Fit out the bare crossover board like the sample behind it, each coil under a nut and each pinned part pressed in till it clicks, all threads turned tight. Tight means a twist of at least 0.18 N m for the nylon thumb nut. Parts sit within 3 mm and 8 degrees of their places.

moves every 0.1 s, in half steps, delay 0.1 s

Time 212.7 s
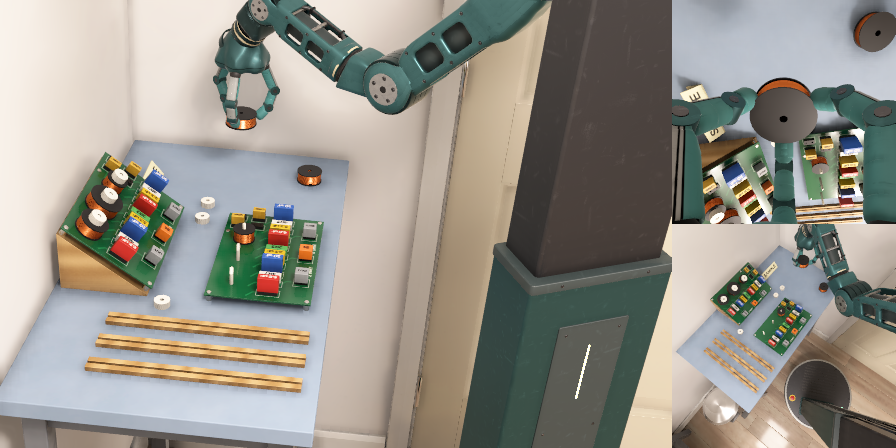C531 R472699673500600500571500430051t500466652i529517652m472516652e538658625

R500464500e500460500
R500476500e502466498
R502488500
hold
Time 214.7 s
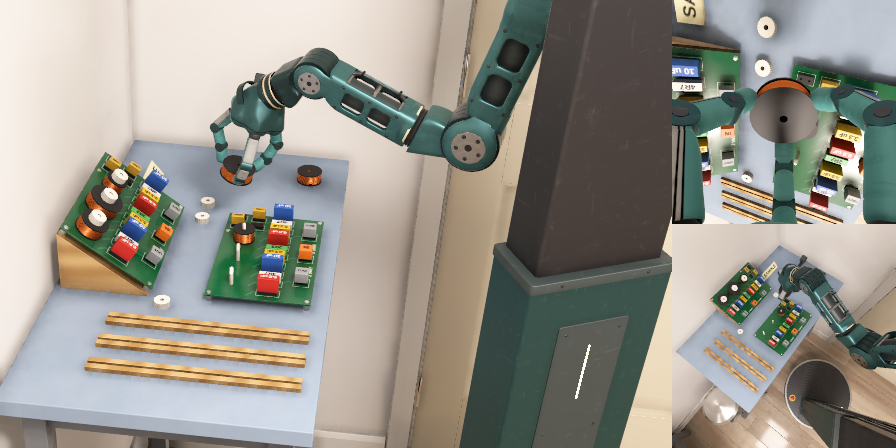C531 R475706629475596509587527459051t500466652i529517652m472516652e567668598

R503530404491480473500i478485490
R503528408493480471500i478485490
R503526418495480474500i478485490
R504522432497484482500i478485490
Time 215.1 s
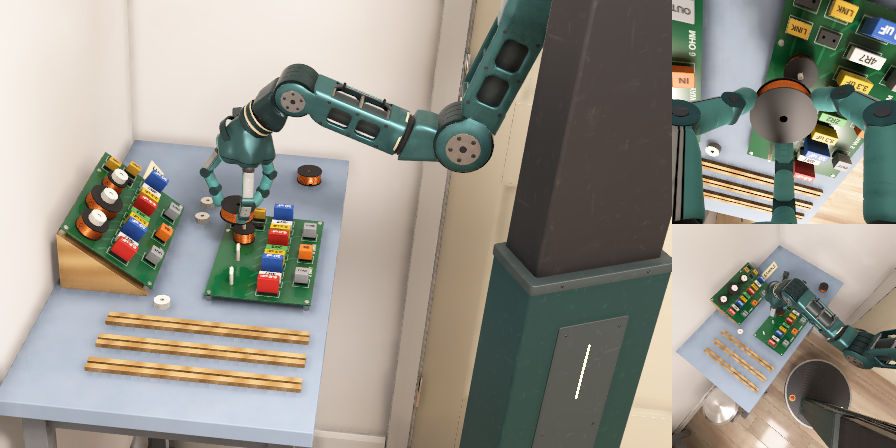C531 R476713609494600502596506472051t500466652i529517652m472516652e563667595

R504520455498490490500i478485490m522488490
R504520477i478485489m522488490
R502512491498498500500i478485489m522488490
Ri478485490m522488490
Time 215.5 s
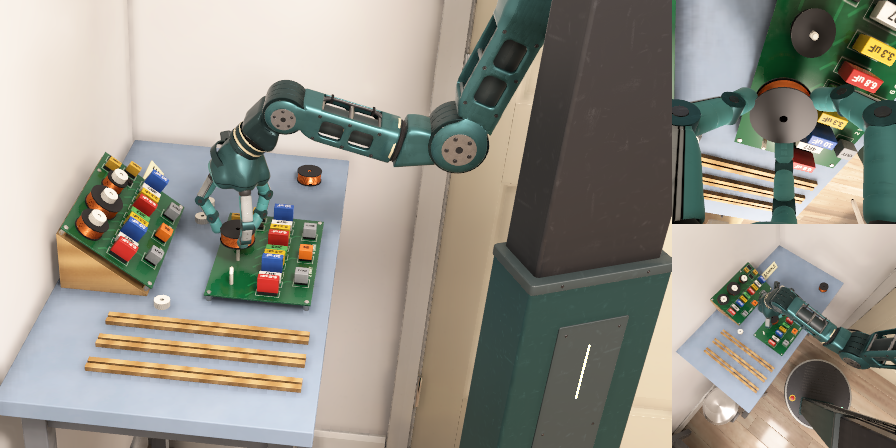C531 R477718600500600501598500478051t500466652i529517652m472516652e560666593

Ri478485490m522488490
Ri478485490m522488490
Ri478485490m522488490
R500502502i478485490m522488490
R500508502i478485490m522488490
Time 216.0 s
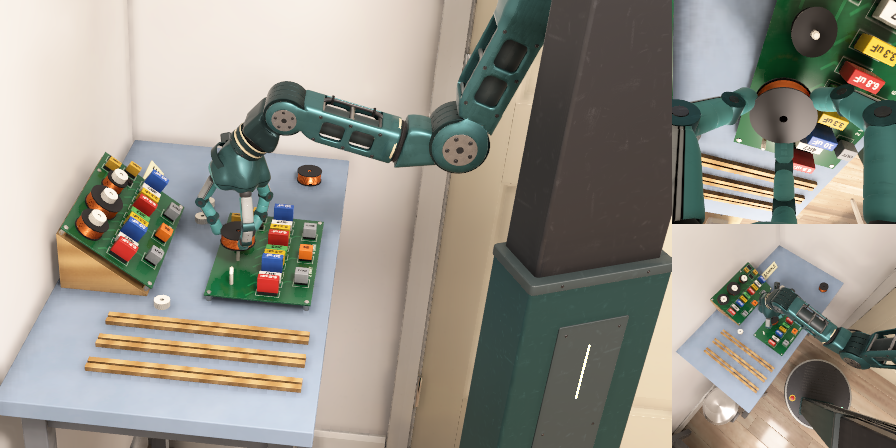C531 R477718600500600500598500478051t500466652i529517652m472516652e560667593

R500514502i478485490m522488490
R502516502i478485490m522488490
R500512502i478485490m522488490
R500508502i478485490m522488490
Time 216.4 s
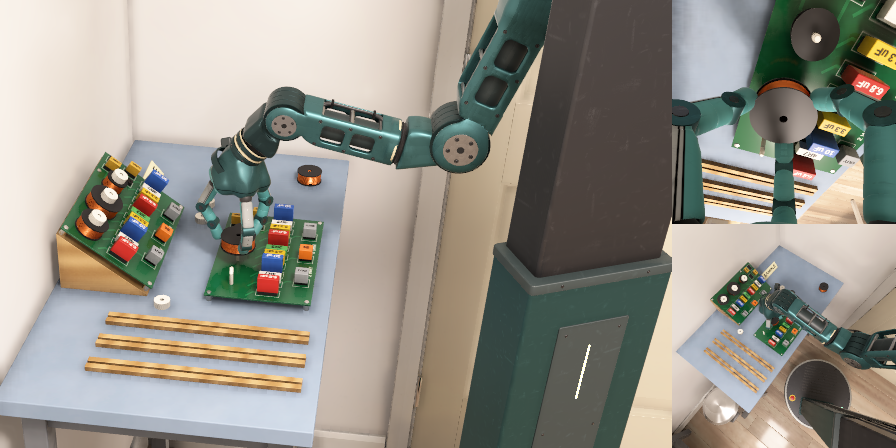C531 R477721600500600500598500478051t500466652i529517652m472516652e560667593

R498506502i478485490m522488490
R498502500i478485490m522488490
R498500498i478485490m522488490
R500502498i478485490m522488490
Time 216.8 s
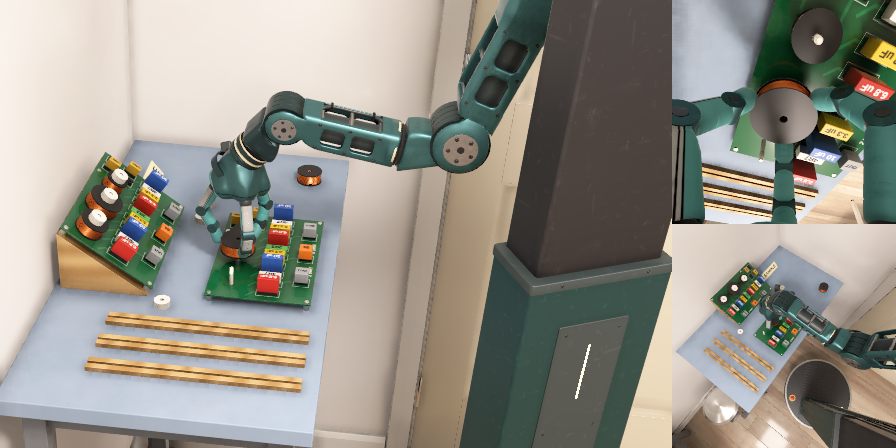C531 R477722600500600500598500478051t500466652i529517652m472516652e560667593

R502502500i478485490m522488490
R504504501i478485490m522488490
R502504502i478485490m522488490
R500504502i478485490m522488490
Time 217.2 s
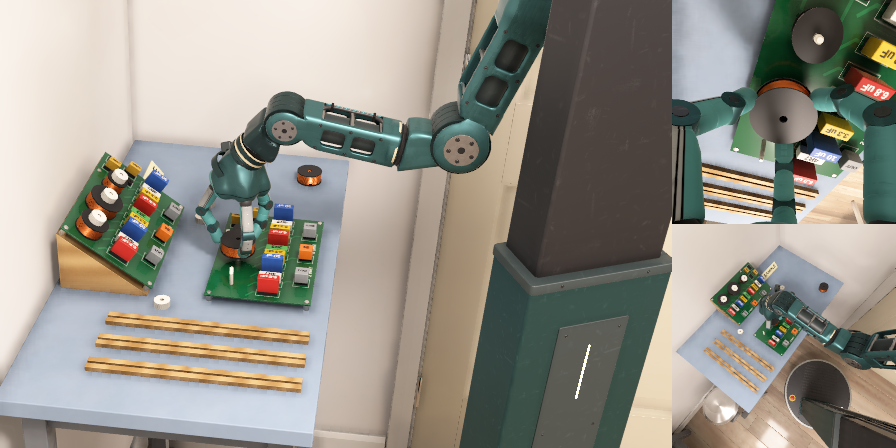C531 R477722600500600500598500478051t500466652i529517652m472516651e561667593

Ri478484490m522488490
Ri478484490m522488490
R500498500i478484490m522488490
Ri478484489m522488490
R500500500i478484489m522488490
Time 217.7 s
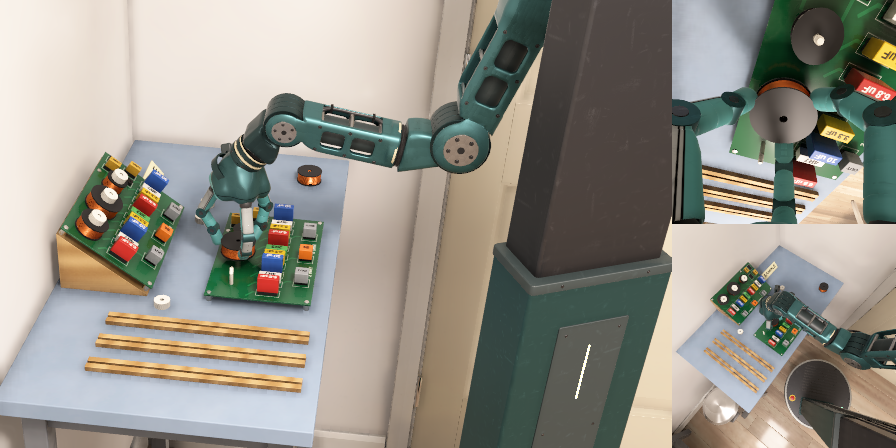C531 R477723600500600500598500478051t500466652i529517652m472516652e560667593

R500506500i478484490m522488490
R500512500i478484490m522488490
R500514502i478484489m522488490
R500512502i478484489m522488490
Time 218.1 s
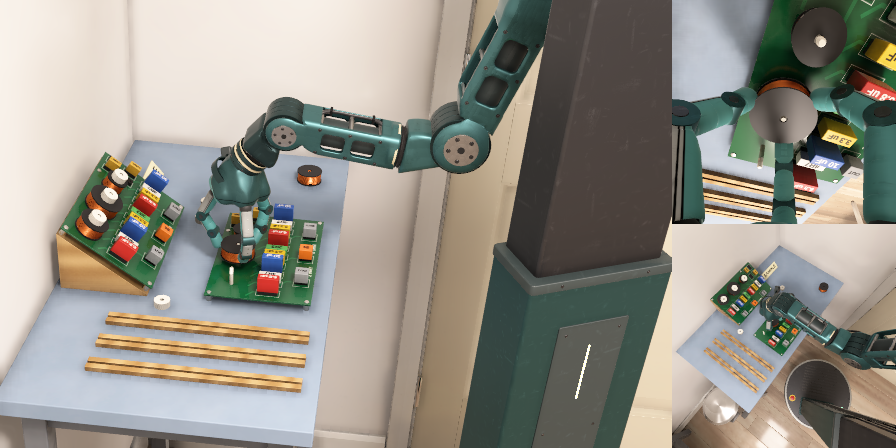C531 R477725600500600500598500478051t500466652i529517652m472516651e560667593

R500508500i479484489m522488490
R500506500i479484490m522488490
Ri479484490m522488490
Ri479484490m522488490
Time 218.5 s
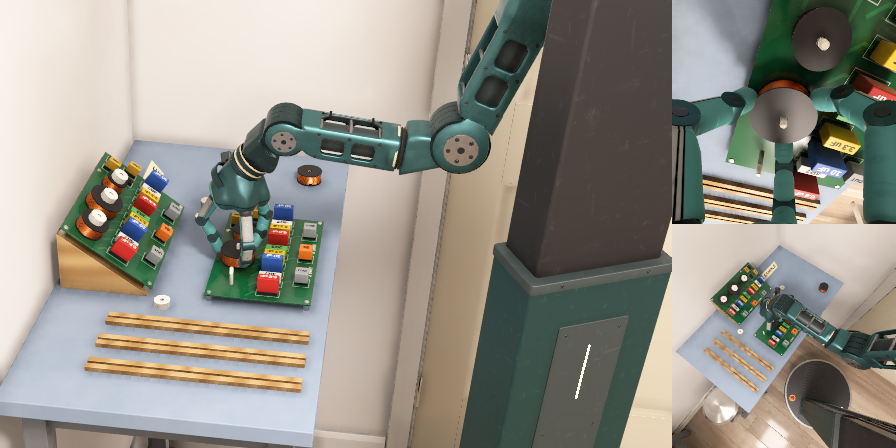C531 R477727600500600500598500478051t500466652i529517651m472516652e560667593

Ri479484490m522488490
Ri479484489m522488490
R500500502t500513496i484488493m517491493
Rt500505499i494496498m506497498
Rt500499500i501500500m499500500
Rt500499500
Rt500498500i501501500m499501500
Rt500498500i502501500m499501500
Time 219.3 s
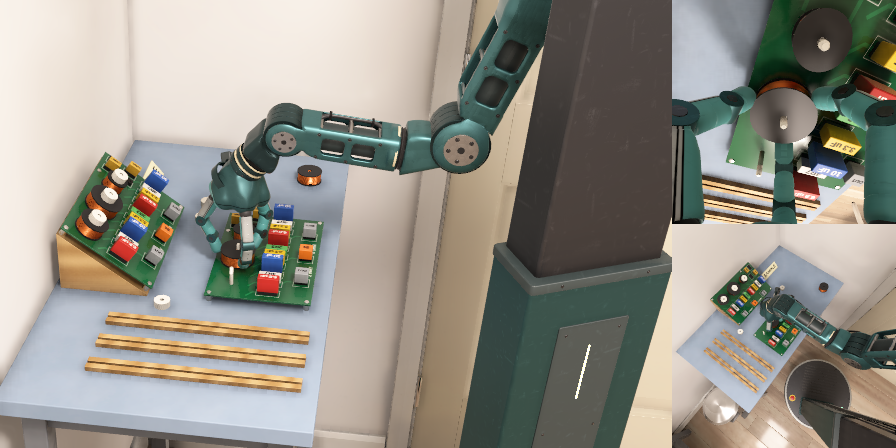C531 R477727600500600500598500478055t500464652i531518652m469518652e560667593

Rt500497500i503502500m498501500
Ri502501500
Rt500499500
Ri501500500m498501500
Rt500499500
Ri501501500m498501500
hold
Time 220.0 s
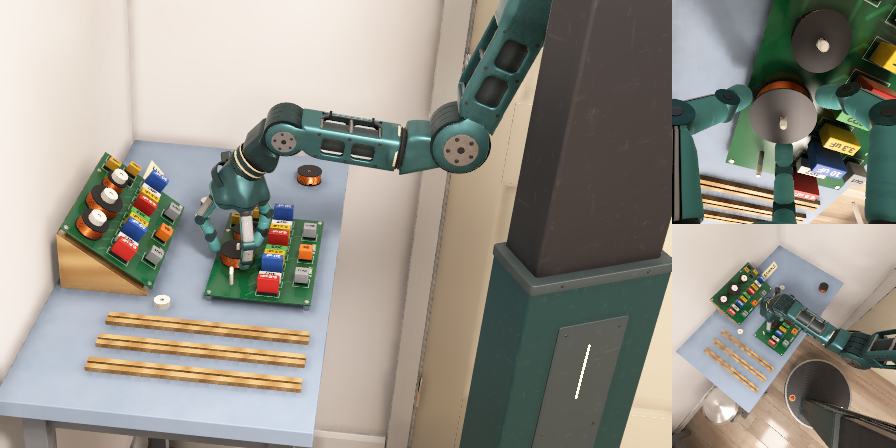C531 R477727600500600500598500478062t500460652i534520652m466520652e560667593

R500498500
hold
R500498500
R500494500
R500480500
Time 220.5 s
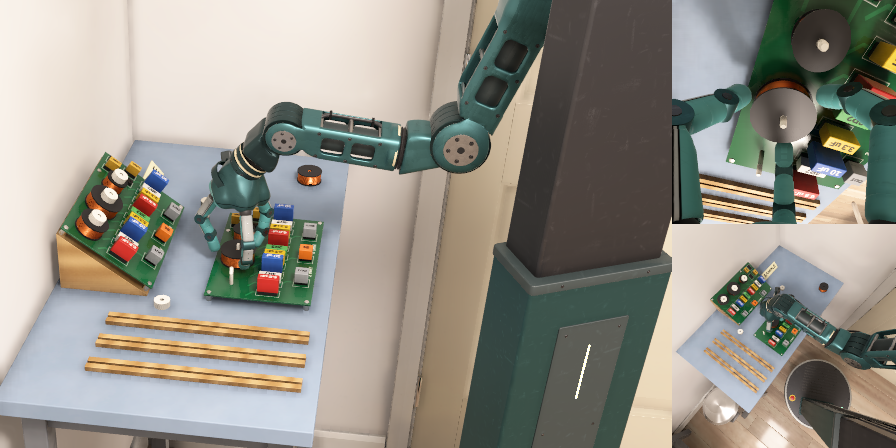C531 R477727600500600500598500478063t500460652i534520652m466520652e560667593

R502464502t500502500i498499500m502499500
R507454517500506500500t500503500i497498500m503498500
R513450538500512500500t500509498i489494497m511493497
R523468567500522500500t500502500i498499500m502499500
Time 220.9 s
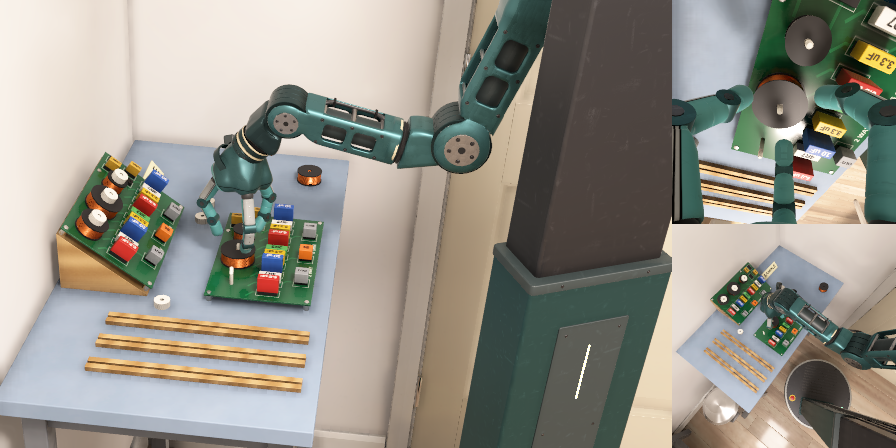C531 R478719603500600500597500475058t500462652i532519652m468519652e561667594

R531490592502530498500t500499501i502501501m498501501
R538500605502534498500
R538500607500534500500
R535500603500534500500
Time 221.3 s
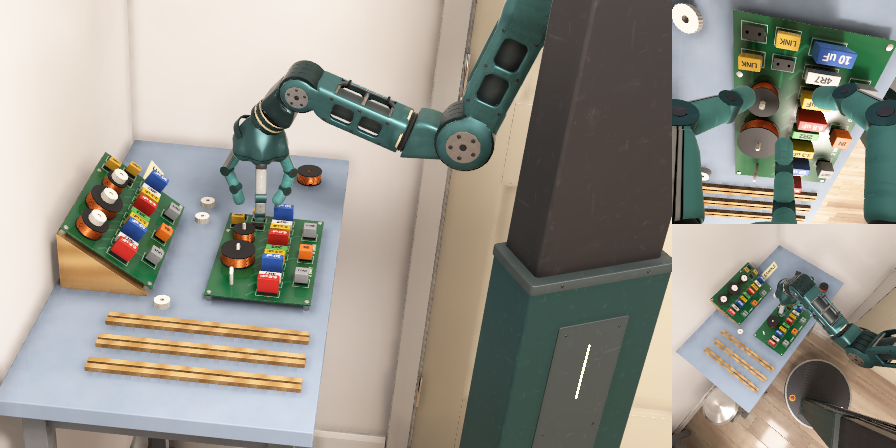C531 R485716622500600500589500455057t500463653i532518652m468518652e564667597

R535500603502534500500
R535500603502534500500
R535500603502534500500
R536500605502534500500
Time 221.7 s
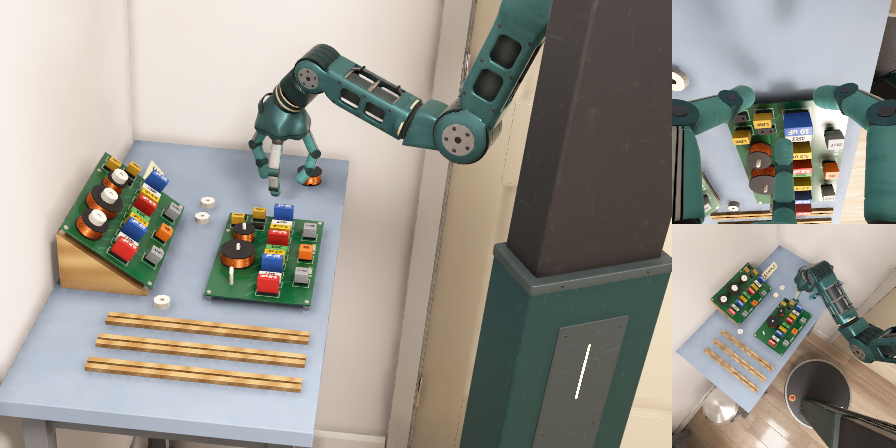C531 R493716645500600500575500433058t500463653i532519652m468519652e565667602

R536500605502534500500
R537502603500532500500
R535502601500532500500
R531508590502530500500
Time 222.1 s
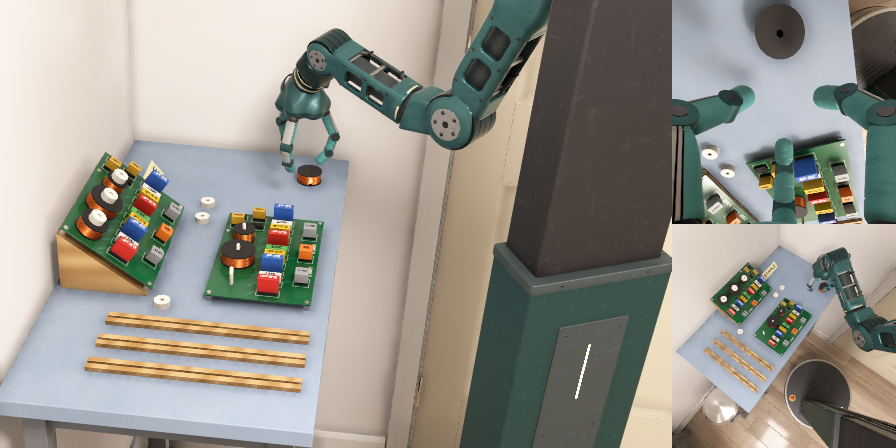C531 R502716667500600499556499417058t500463653i532519652m468519652e563665610

R525518571502524500500
R516526540502514500500
R505526515
R500518502
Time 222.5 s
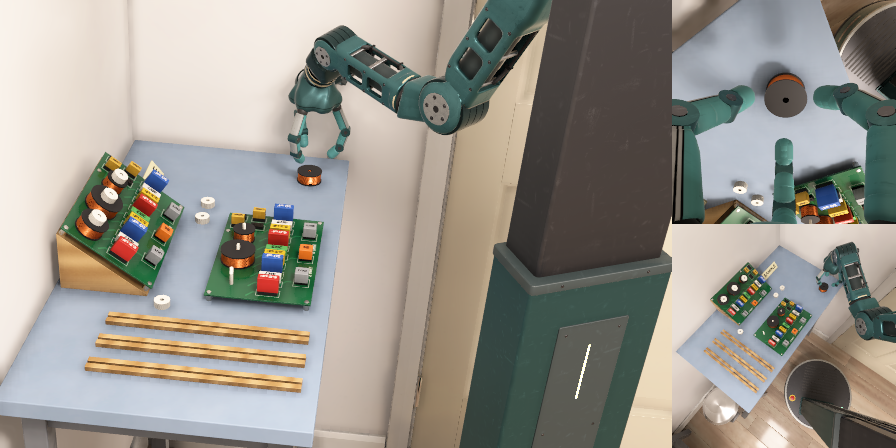C531 R506721680500600500543500410058t500463653i532519652m468519652e560663617

hold
hold
hold
R499510494
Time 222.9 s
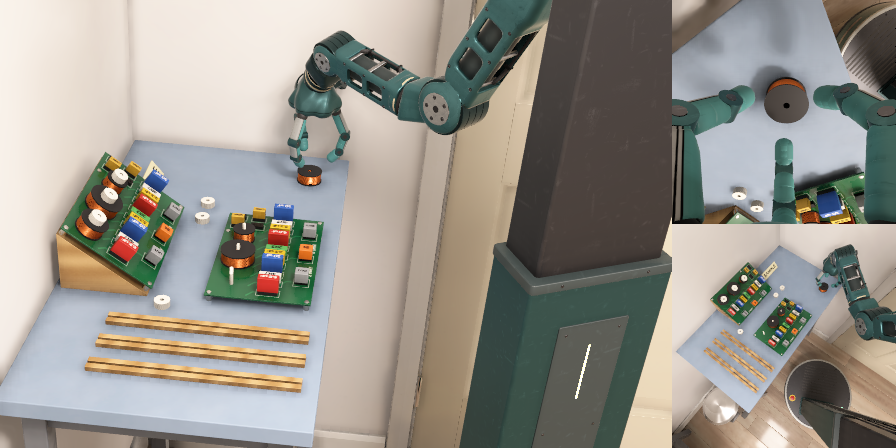C531 R506722680500600500543500410058t500463653i532519652m468519652e560663617

R498520490
R498528490
R499532494
R499530496
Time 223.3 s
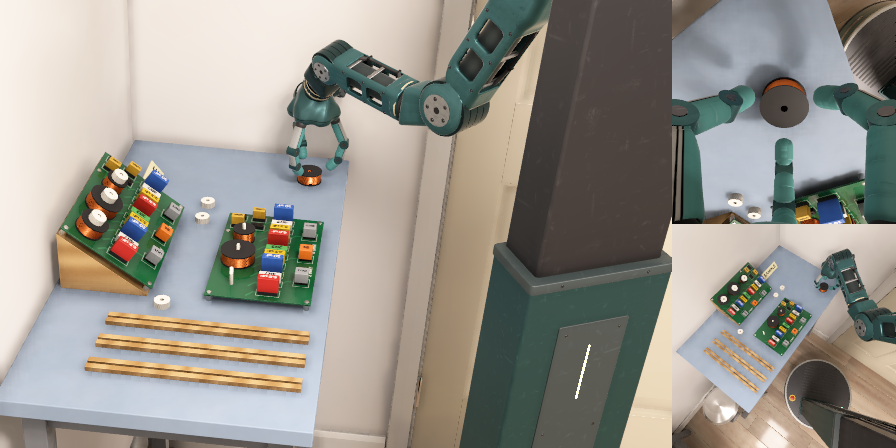C531 R506727678500600500543500410058t500463653i532519652m468519652e561663616

R498522498
R500512500
hold
hold
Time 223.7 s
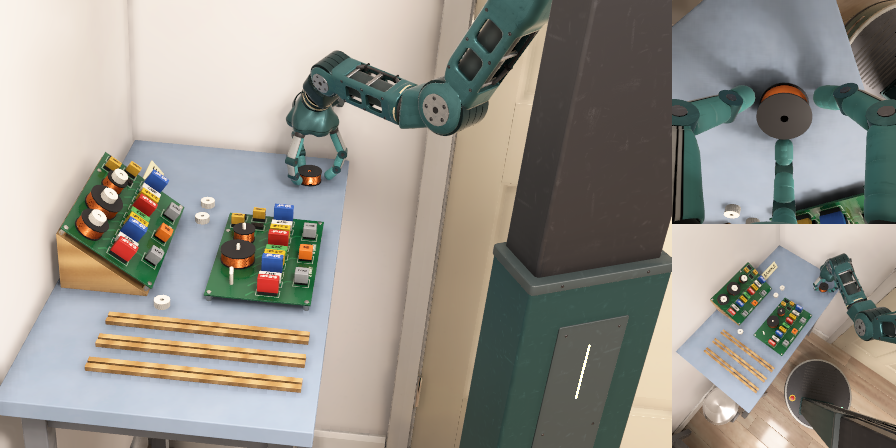C531 R506731678500600500543500410058t500463653i532519652m468519652e560663617

R500500500t500504500i498499500m502499500
Rt500509500i493496500m507496500
Rt500506500i491495500m509495500
Rt500506500i496498500m504498500
Rt500500499i501500500
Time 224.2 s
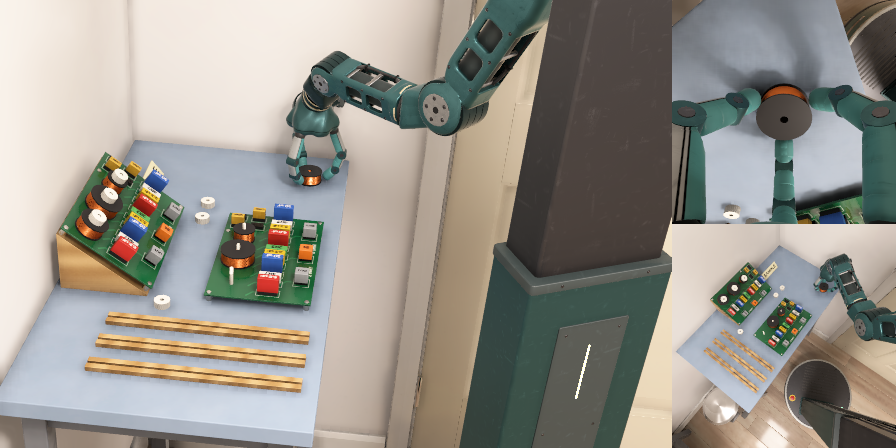C531 R506731678500600500543500410046t500469653i527516652m473516653e560663617

Rt500509497i491495496m509495496
Rt500516494i481489492m519489492
Rt500521491i474485487m525486487
Rt500520492m524486488
Ri476486488
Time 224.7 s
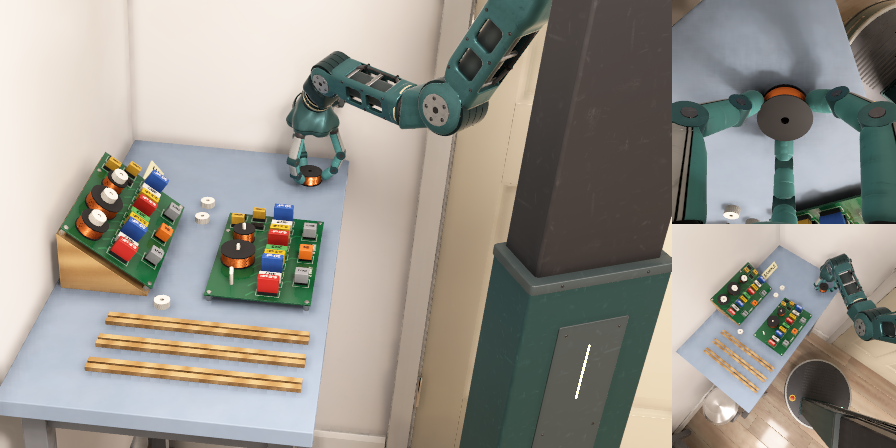C531 R506731678500600500543500410042t500472652i526515652m475515652e560663617

hold
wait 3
R500494500
R500482500
R500464500
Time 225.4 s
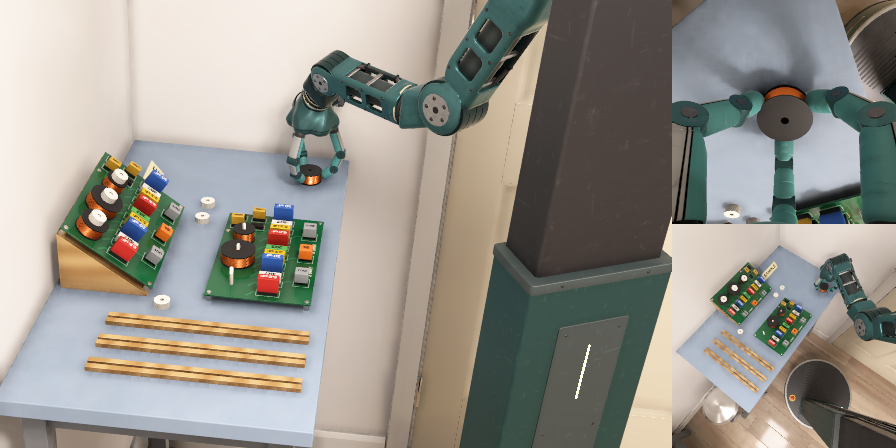C531 R506730678500600500543500410042t500472652i526515652m475515652e560663617

R500442498
R498430490500498500500
R488444459500488498500
R478468425498478498500
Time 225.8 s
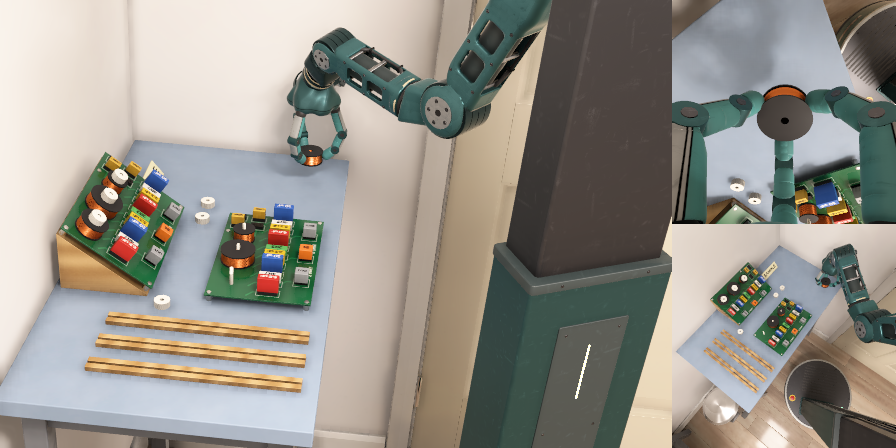C531 R505718677500600501544501410042t500472652i526515652m475515652e561664615

R472488404498472500500
R469496400500470500500
R469500400500470500500
R469500400498470500500
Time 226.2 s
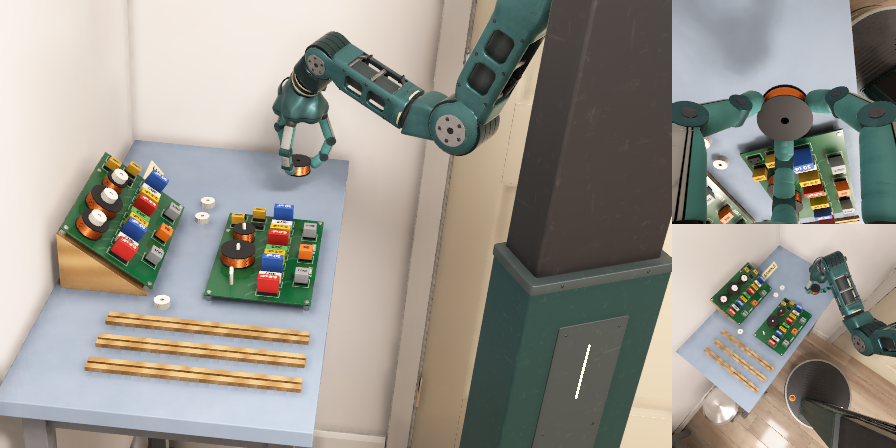C531 R499715656500600501562500422042t500472652i526515652m475515652e564666607

R471502400498470500500
R470500402498472500500
R469500400500472500500
R469500400500470500500
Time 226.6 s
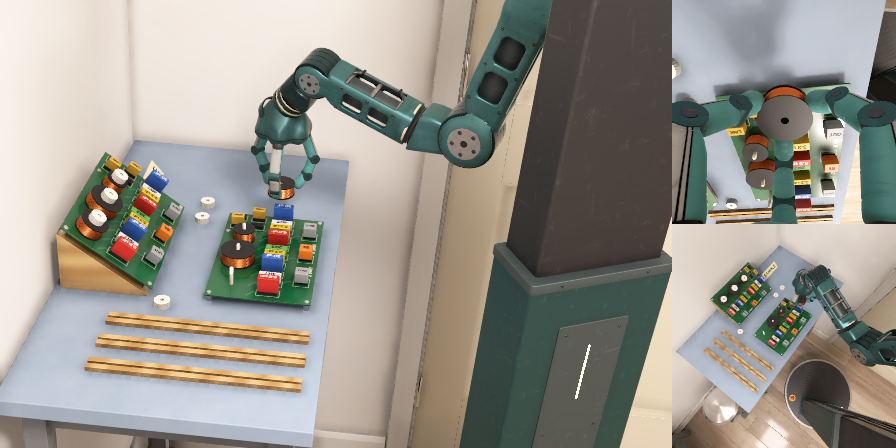C531 R492716635500600500578500437042t500472652i526515652m475515652e566668600

R471500400498470500500
R471500400498470500500
R472500402498472500500
R470498402498472500500
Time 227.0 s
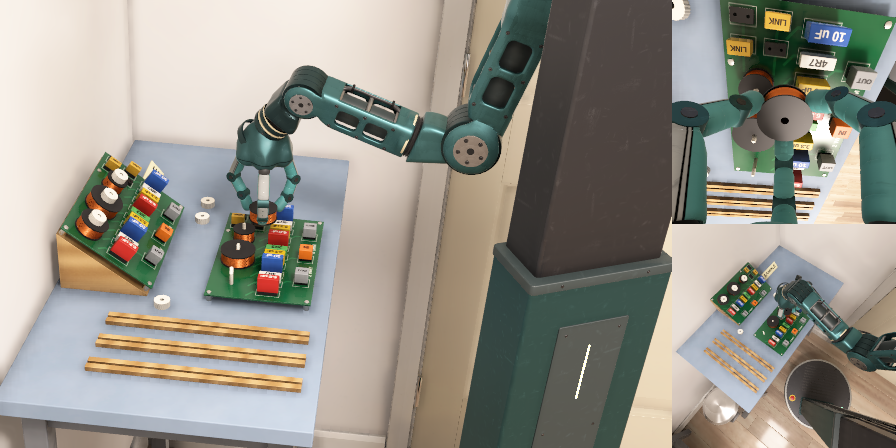C531 R485716613500600501590500456042t500472652i526515652m475515652e566668596

R470498402498472500500
R470500402498472500500
R473500411498474500500
R479500429500478500500
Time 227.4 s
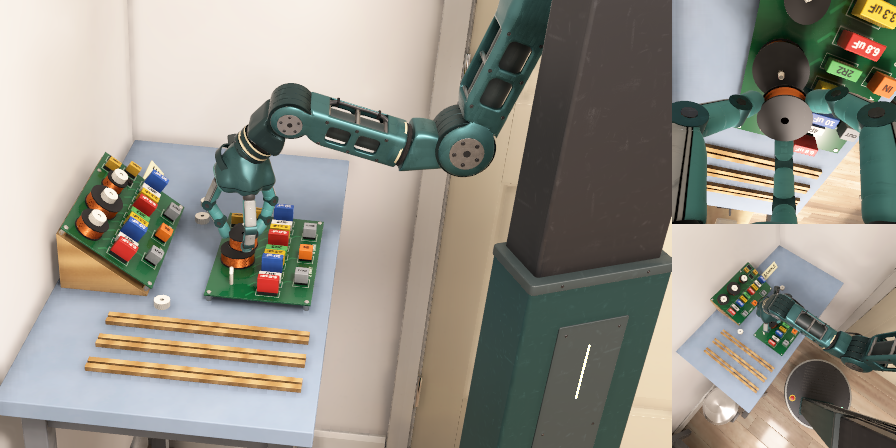C531 R479716592500600500597500476042t500472652i526515652m475515652e562667592

R487506454500486500500
R493512475498492500500
R498510490
hold
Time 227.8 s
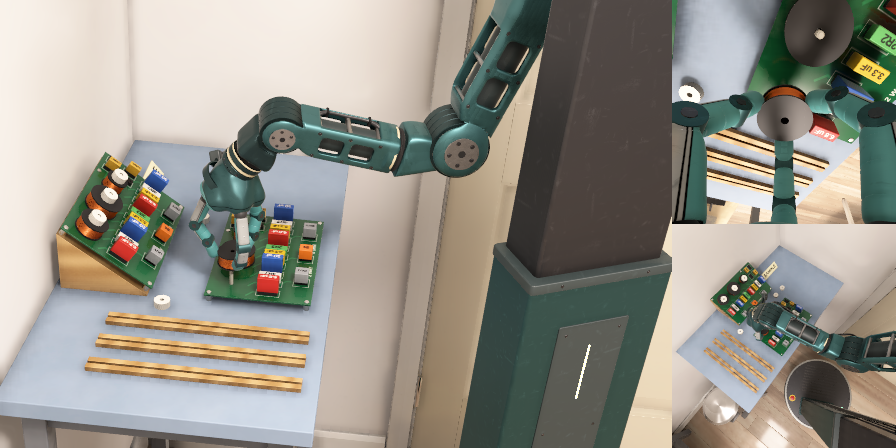C531 R476718583501600500599499485042t500472652i526515652m475515652e558666589

hold
R500504500
R498512500
R498516500
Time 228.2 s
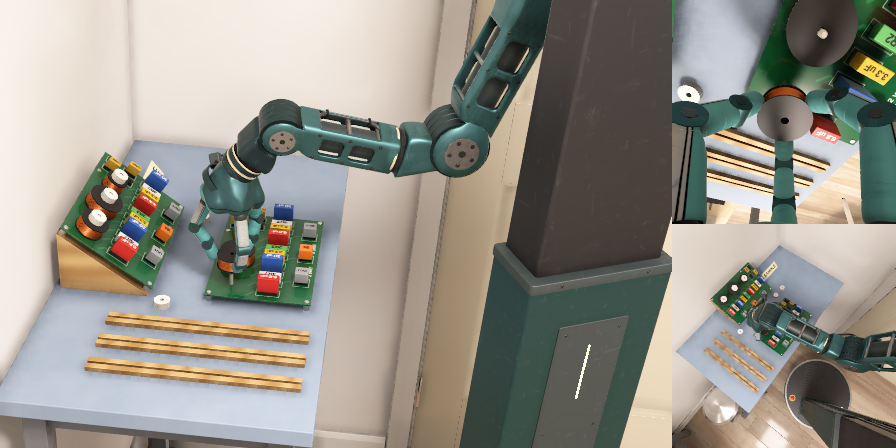C531 R476719583500600500599500485042t500472652i526515652m475515652e558666589

R500516502
R500512502m524488488
R500510502m524488488
Rm524488488
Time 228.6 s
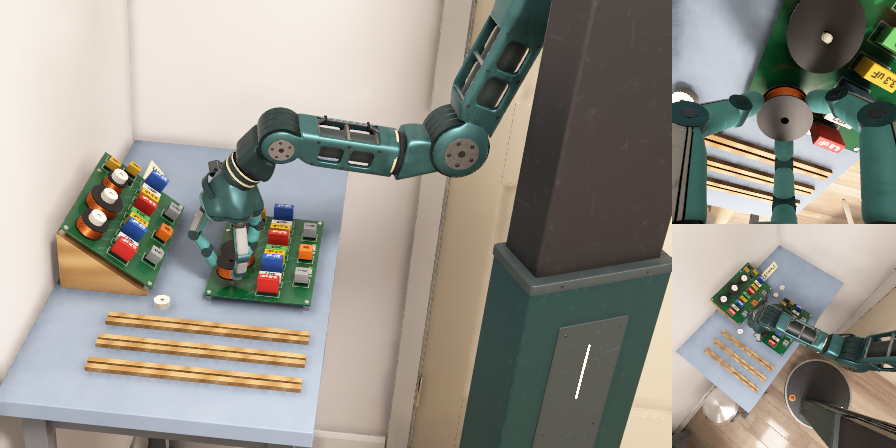C531 R475722583501600500599499485042t500472652i526515652m475515652e558666589

R498502498m524488488
R500502498m524488488
R502502498m524488488
R504504499m524488488
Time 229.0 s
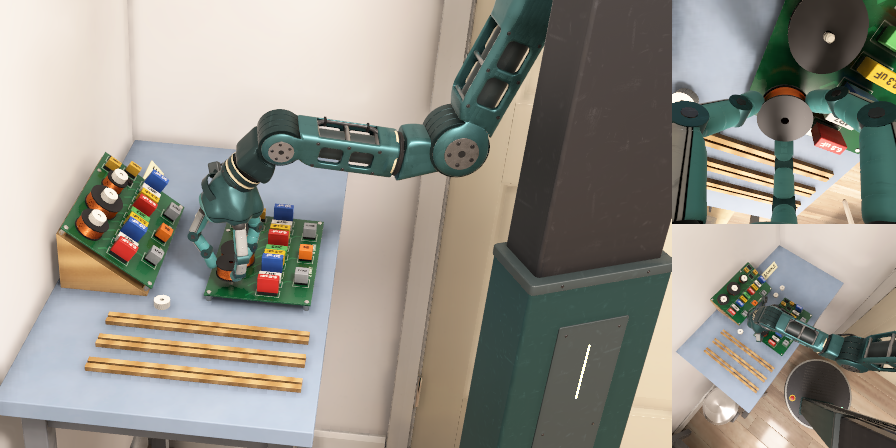C531 R475723583500600500599500485041t500472652i526515652m475515652e558666589

Rm524488488
R500500502m524488488
R500500502m524488488
Rm524488488
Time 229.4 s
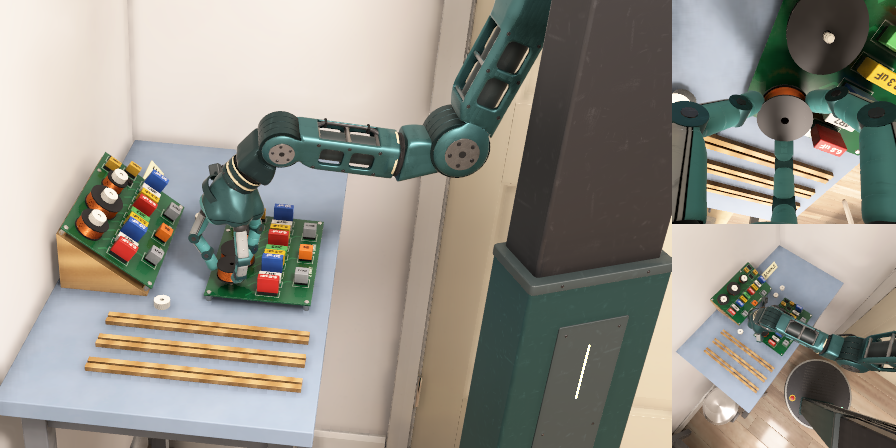C531 R476723583500600500599499485041t500472652i526515652m475515652e558666589

R500500500m524488488
Rm524488488
Rm524488488
Rm524488488
R500506500m524488488
R500512500m524488488
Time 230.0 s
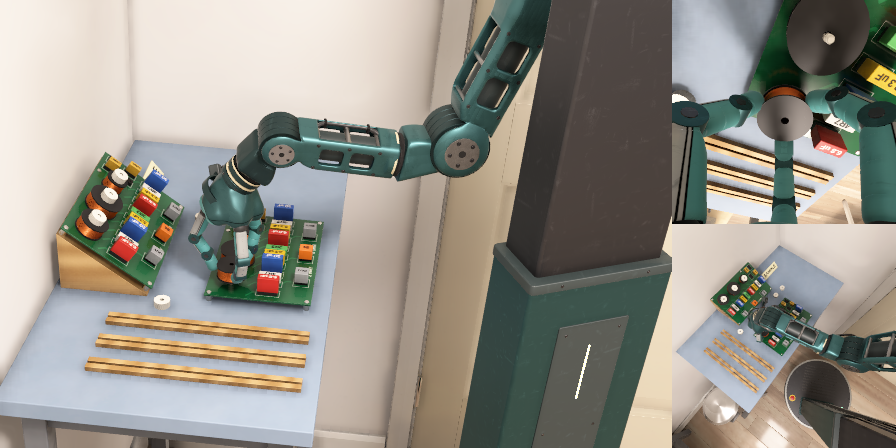C531 R476724583500600500599499485041t500472652i526515652m475515652e558666589

R500514500m524488488
R500512500m524488488
R500510500m524488488
R500506500m524488488
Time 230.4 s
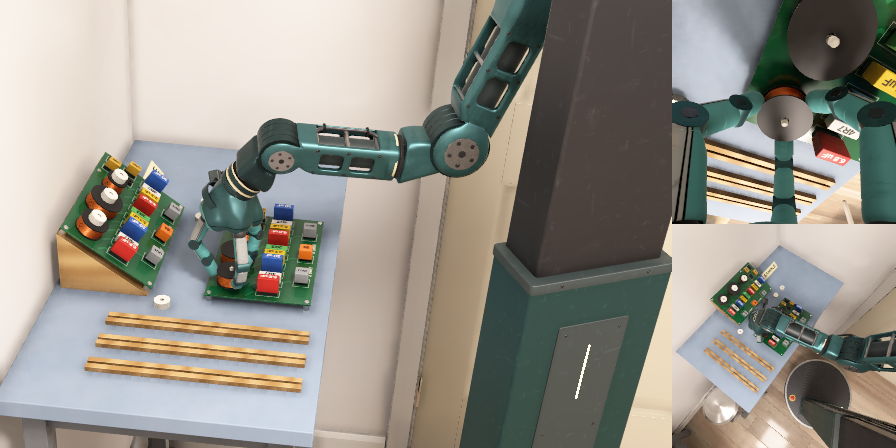C531 R476727583501600500599499485041t500472652i526515652m475515652e558666589

Rm524488488
Ri475487488m524488488
Rm524488488
Rm525488488
R500500500t500514495i481490492m519491492
Rt500505499i493496498m507497498
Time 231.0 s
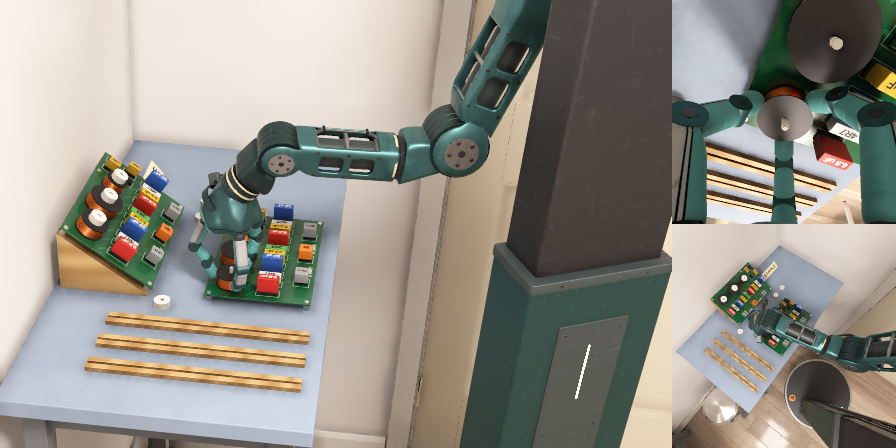C531 R476727583500600500599500485041t500472652i526515652m475515652e558666589

Rt500499500i501500500m499500500
Rt500499500
Rt500498500i501501500m499501500
Rt500498500i501501500m499501500
Rt500497500i503502500m497501500
hold
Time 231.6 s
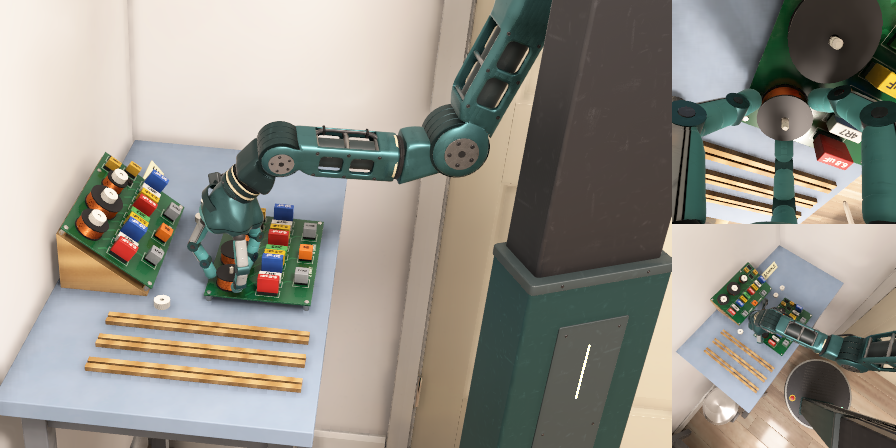C531 R475727583500600500599500485048t500468653i528516652m472516652e558666589

Rt500498500i501501500
Rt500498500
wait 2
Rm499500500
R500498500
hold
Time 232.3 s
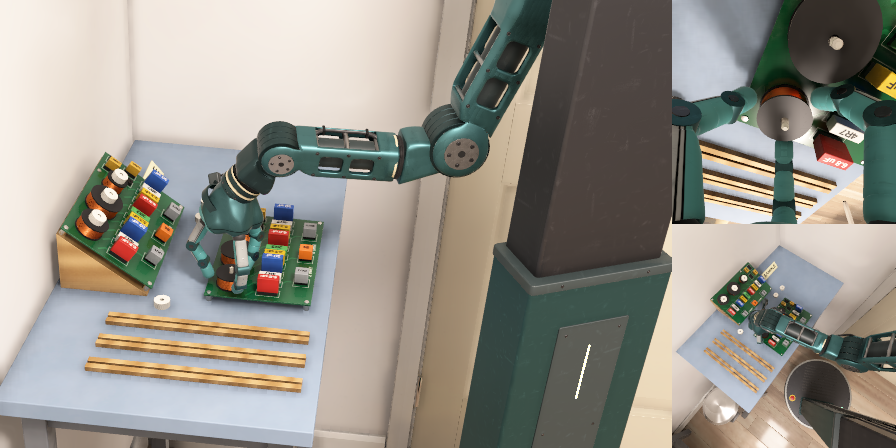C531 R476727583500600500599500485053t500465653i530517652m470517652e558666589

R500498500i501500500
R502494500
R502480500
R500466502t500503500i498499500m502499500
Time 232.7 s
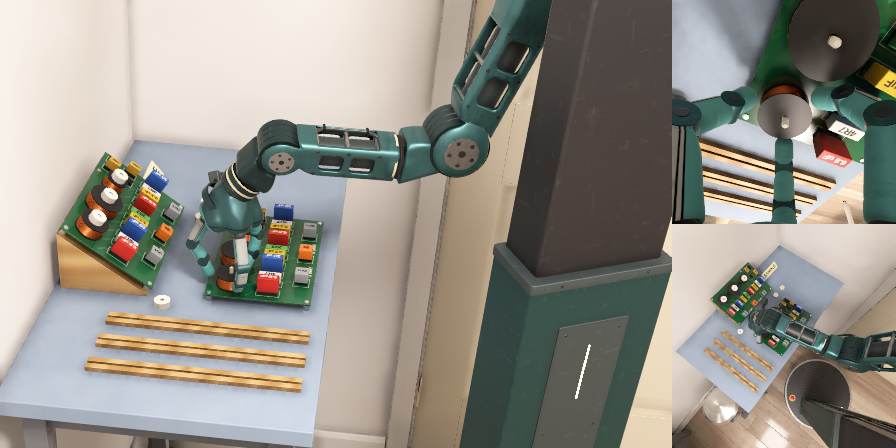C531 R476726583500600500599500485054t500465653i530518652m470518652e558666589

R495452515502502500500t500505500i493496500m507496500
R492446534502506500500t500505500i491495500m509495500
R483464564500512500500t500505500i496498500m504498500
R476488592500518500500t500505500i496498500m504498500
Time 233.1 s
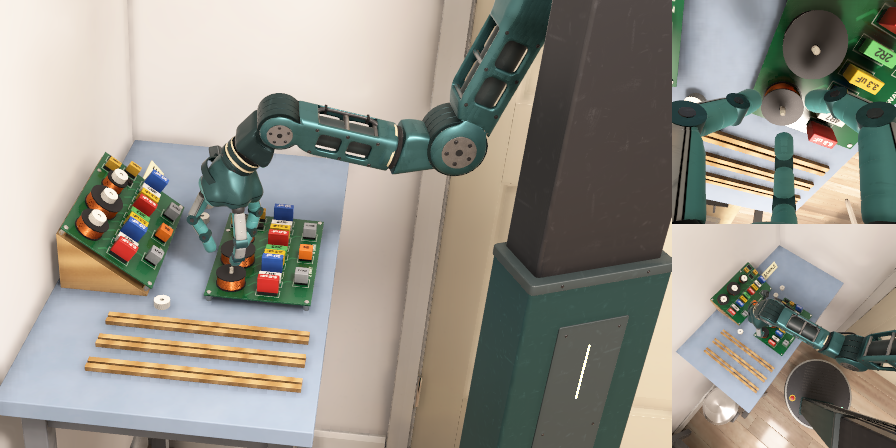C531 R475716588500600500598500482041t500470653i524514652m476514652e557666590

R473500605500522500500t500502499i497499499m503498499
R473502605500522500500t500508497i489494496m511494496
R472502603500520500500t500503499i497498499m503498499
R475500604500520500500t500508497i491495496m509495496
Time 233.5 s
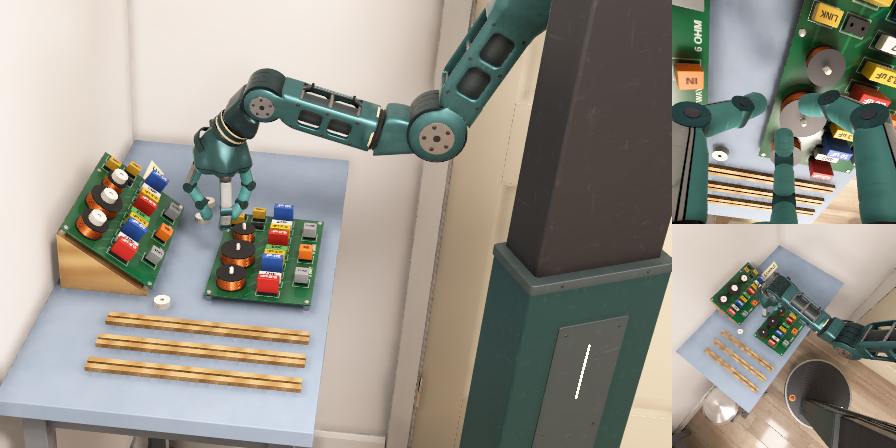C531 R469716610501600500594499467027t500476651i518510650m482510650e552664595

R475500604502520502500t500498501i502501501m498501501
R475500604502520502500t500497502i505503502m495503502
R475500604500520500500m493504503
R474502600500520500500
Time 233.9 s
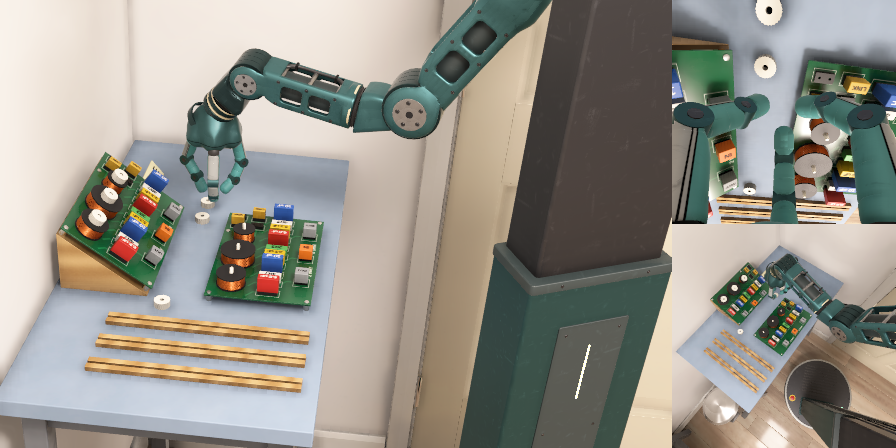C531 R464716633500600500588500453028t500476652i519511651m481511651e543659604

R479516583502516502500
R485532560502512502500
R493536530
R498530509
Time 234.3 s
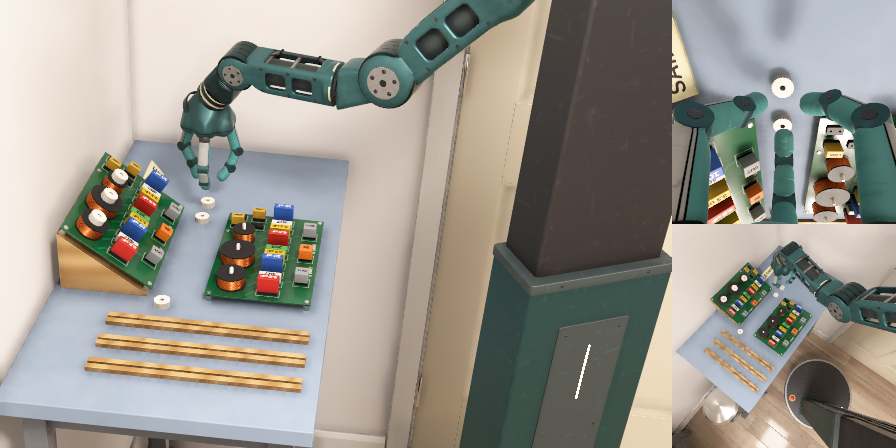C531 R460721649500600499583500444033t500475653i521512652m479512652e535651613

R500518498
hold
hold
hold
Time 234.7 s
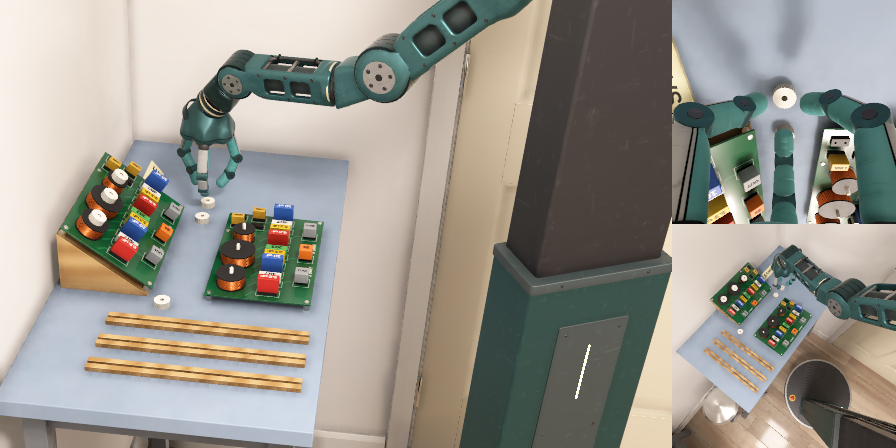C531 R459724649500600500583500444033t500475653i521512652m479512652e533649614

R502518500500502500500
R502536500
R500540500
R500536500
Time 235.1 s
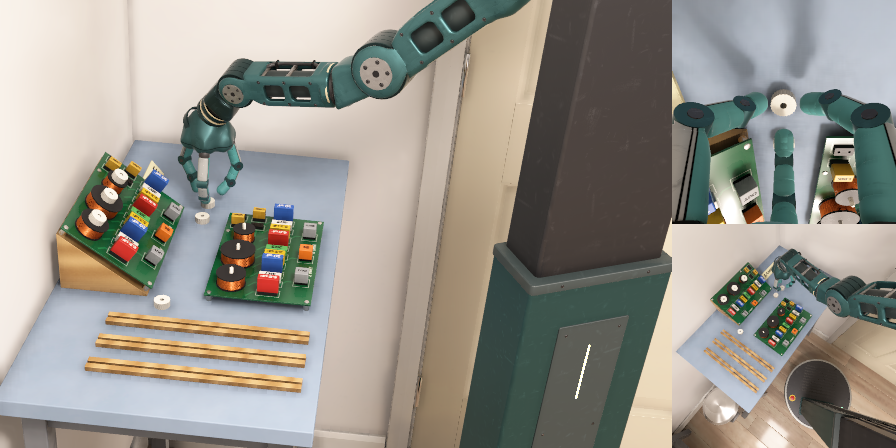C531 R460729649500600500582500443033t500475653i521512652m479512652e532648615

R500522500
hold
hold
Rt500502500i499499500m502499500
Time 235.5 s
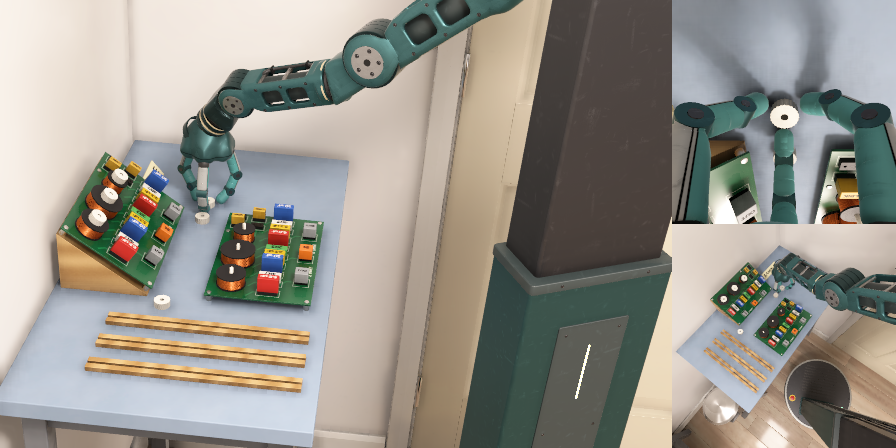C531 R460733649500600500582500443033t500475652i521512652m479512652e528644616

Rt500505500i494496500m504498500
Ri497498500
Rt500505500i496498500m504498500
Rt500505500i496498500m504498500
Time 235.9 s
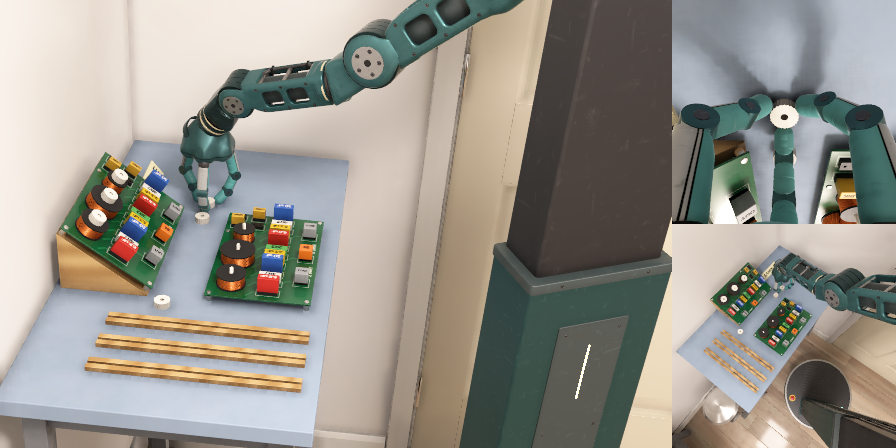C531 R460733649500600500582500443025t500480652i518510652m482511652e528644616

Rm504498500
Rt500502499i497499499m503498499
Rt500507496i491495495m509495495
Rt500512494i486492492m515492492
Rt500512494i485491491m515491491
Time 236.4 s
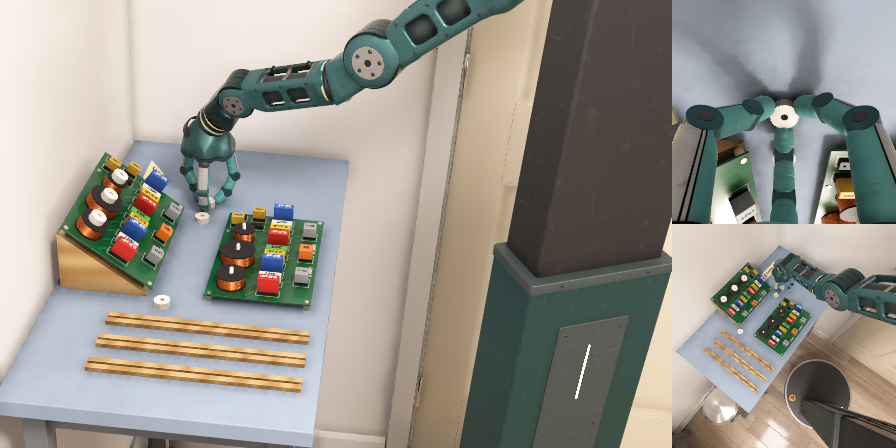C531 R460733649500600500582500443020t500482652i516509652m484509652e528644616

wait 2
Ri486492492
hold
R500498500
R500486500
